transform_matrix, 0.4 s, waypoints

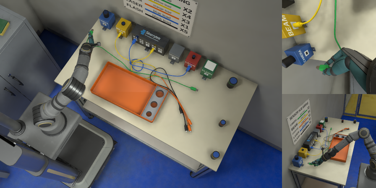R 605 98 83, 82 57 -2, 0 -4 -100, 4, tips 7 25 106, 15 46 106, 5 37 57. Base. Camera -25 -666 1619, 28 20 -94, 50 -87 -3
matrix: 0.566 0.000 0.825 0.605 -0.824 -0.035 0.565 0.098 0.029 -0.999 -0.020 0.083; gripper: 0.004; thumb: 0.007 0.025 0.106; index: 0.015 0.046 0.106; middle: 0.005 0.037 0.057
base: 0.000 0.000 0.000

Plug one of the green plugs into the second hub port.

matrix: 0.592 0.012 0.806 0.583 -0.752 -0.352 0.557 0.098 0.290 -0.936 -0.199 0.075; gripper: 0.000; thumb: 0.013 0.045 0.100; index: 0.016 0.032 0.101; middle: 0.005 0.037 0.055
